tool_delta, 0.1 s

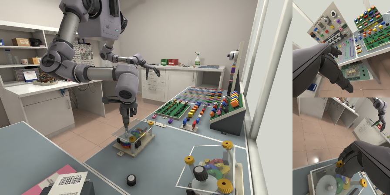R -98 303 546, 0 100 0, -16 0 99, 21, tips 15 29 125, 22 64 125, 5 65 125, -11 40 66, -27 38 59. L 58 201 1205, 23 97 -5, -94 24 22, 96, tips 15 12 123, 26 -105 124, 5 -106 125, -16 -106 122, -40 -102 103. Base. Camera 391, 0 31 95, 100 1 0

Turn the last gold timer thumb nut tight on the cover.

R500500500500500549482t501516495i500494498m500493497r500500497l500500497 L500500500 B500500500
